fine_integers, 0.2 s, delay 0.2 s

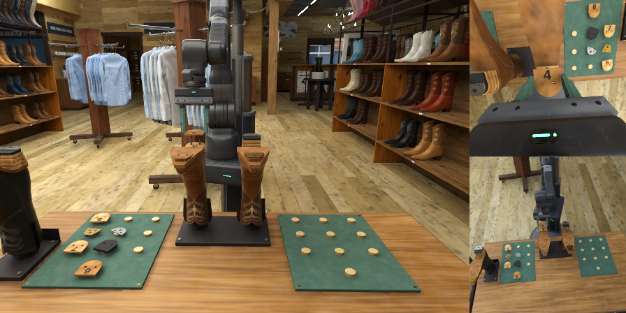R 426 45 1025, 22 6 -97, 28 -96 1, 55. Base. Camera 1266 435 1209, -92 -29 -28, -30 95 -1
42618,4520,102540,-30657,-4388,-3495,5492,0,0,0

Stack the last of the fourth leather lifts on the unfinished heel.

42580,4527,101459,-30664,-4407,-3504,4478,-8,8,4
